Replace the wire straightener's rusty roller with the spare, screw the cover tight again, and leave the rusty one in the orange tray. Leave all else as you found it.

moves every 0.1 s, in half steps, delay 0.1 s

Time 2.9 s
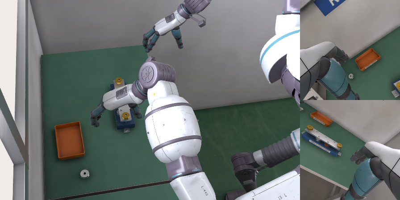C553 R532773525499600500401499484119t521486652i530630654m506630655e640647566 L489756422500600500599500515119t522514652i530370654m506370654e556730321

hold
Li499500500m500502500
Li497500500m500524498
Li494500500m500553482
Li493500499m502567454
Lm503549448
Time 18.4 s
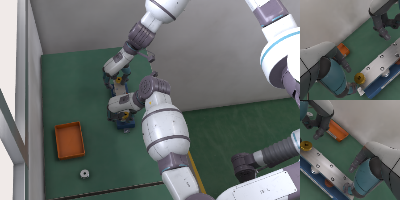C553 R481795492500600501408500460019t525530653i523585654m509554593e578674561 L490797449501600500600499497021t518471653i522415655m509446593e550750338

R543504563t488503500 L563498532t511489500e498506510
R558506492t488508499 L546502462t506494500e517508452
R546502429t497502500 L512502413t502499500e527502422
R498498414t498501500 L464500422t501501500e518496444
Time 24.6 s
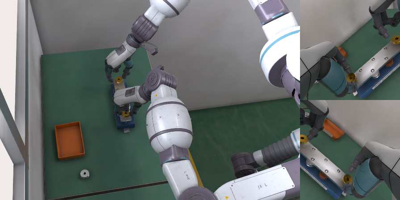C553 R484793498497600498408496460021t521529653i523585655m509554592e585677569 L495794454496600500600504497014t522467653i523423655m509444579e549750339

R494518511503500494500
R484510532t500502500
R492502541
R518500534
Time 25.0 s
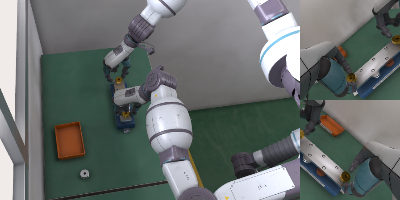C553 R482795502500600500408500460020t521530654i523586655m509554592e583676567 L495794453496600500600504497014t522467653i523423655m509444579e549750339

R537500497
R545498443
R519498420
R475502428i501491499e446486451 L499500496
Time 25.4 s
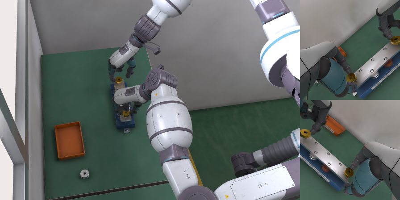C553 R489795498499600499408499461024t521530654i521594656m509554593e587677570 L495794454496600500600504497014t522467653i523423655m509444579e549750340

R442502481i500494499e449478446
R439502546i500499500e478486474
R475500579e519500516
R522498577t490508498e549504542
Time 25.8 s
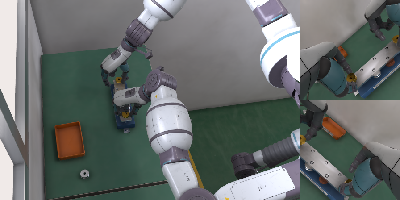C553 R480795497501600500408500461029t536520655i522585655m509554593e578674562 L495794453496600500600504497014t522467653i523423655m509444579e549750339

R553502524t489513498e548502537
R560502452t497504499e519508518
R525500419t499500500e480504488
R475500426t500499500e447492456
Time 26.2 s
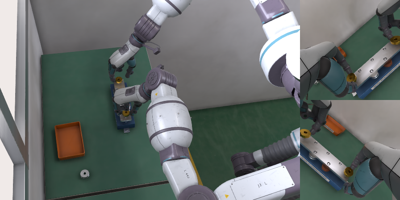C553 R489795496499600499408499461021t521531653i522590656m509554593e584675568 L495794454496600500600504497014t522467653i523423655m509444579e549750339

R442500481i501494499e449482448 Lt501489498
R440502548i500499499e478488474
R475500581e518498513
R522500577t491507499i500501500e548504539
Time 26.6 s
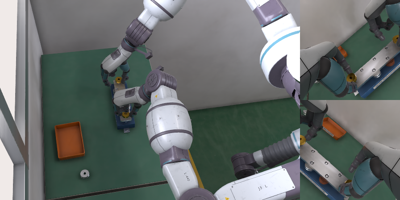C553 R481795500500600500408500461029t532520654i523585654m509555593e580673562 L495794453496600500600504497014t521468653i523423655m509444579e549750339

R553502524t489512499e546504537
R560502452t497503500
R523498419t499500500
R475502426i501491499
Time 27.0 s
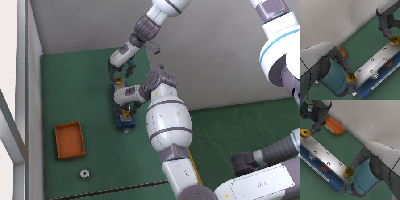C553 R489795496499600500408499461021t521531653i522590655m509555593e584675567 L495794454496600500600504497014t521468653i523423655m509444579e549750339

R442502483
R438502550e483498485
R466500575e519524532
R500500565t490508499i500500501e534528547
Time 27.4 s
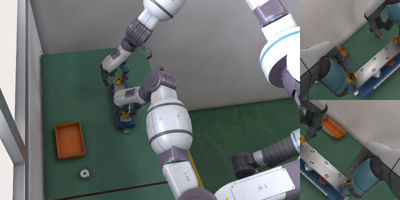C553 R480795497501600500408500461030t537520654i522586655m509555593e578673561 L495794453496600500600504497014t521468653i523423655m509444579e549750339

R518500524t489514498i500501500
R526498478497500506500t496506499
R521494463499500506500t499502500i501496500
R510496477499498504500t499502500i500495500
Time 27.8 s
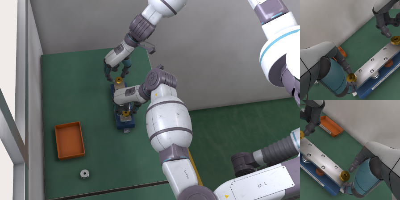C553 R483795500498600498408497461018t521532653i523586655m509555593e584677568 L495794454496600500600503497014t521468653i523423655m509444579e549750340

Rt500498500i500495500
R500502502t501499500i500494500
R500502500500502500500
R500500498i501495500
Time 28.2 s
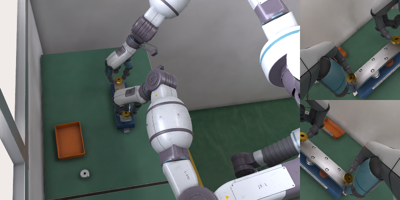C553 R484795499497600498408496460017t521530653i523579655m509555593e584677569 L495794454496600500600504497014t521468653i523423655m509444579e549750339

Ri500499500
Rt501505499i501495498m500500499
Rt501510498i501491497m500500496
R500498500t501512498i502488497
R500494500i502489497m500500496
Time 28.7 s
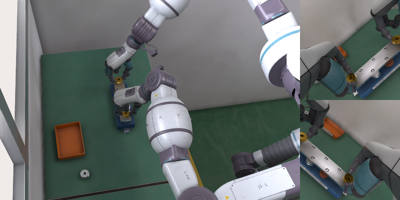C553 R484795498497600499408496461014t521531653i524577654m509555590e584678570 L495794454496600500600504497014t521468653i523423655m509444579e549750339

R500490500t501511498i502489497m500500496
R500488498m500500496
R500486498m500500496
Rt501512498i501488497m500500496
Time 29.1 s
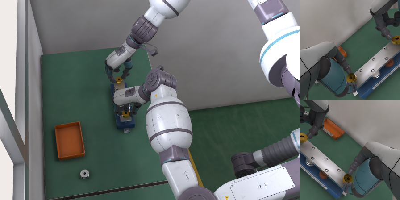C553 R484793498496600498408496461013t521532653i524576655m509555585e585677569 L495794454496600500600504497014t521468653i523423655m509444579e549750339

hold
Rm500500496
hold
R502492500 L504494501
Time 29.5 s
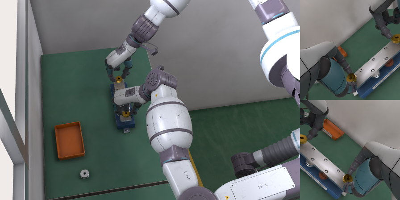C553 R484793498497600499408496461013t521532653i524576655m509555580e585676569 L495794454496600500600504497014t521468653i523423655m509444579e549750339

R506478501t502512497m500501498 L512482502
R530474505e531482508 L533478506
R565486514 L567486512
R590500521 L592500519e499506506
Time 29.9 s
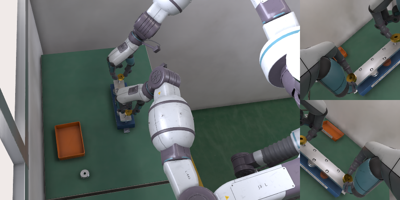C553 R488789499496600499408496461013t522532653i524576655m509556578e588674570 L499791454496600500600504497014t521467653i523423655m509444579e549749339

R599508524 L598510522e498510510
R586522520 L580526519e498516512
R557542511 L553546510e501526506
R528560503 L526560503e505534507
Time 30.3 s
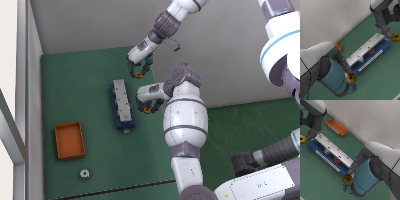C553 R507792503496600498408495461013t522532653i524576655m509556578e604681582 L517794458495600500600505497014t521468653i523423655m509444579e549751341

R510568500 L506566501e508538503
R502562500 L500560502e506530499
R502550502 L502546500e506524501
R502534500 L502530500e505516497
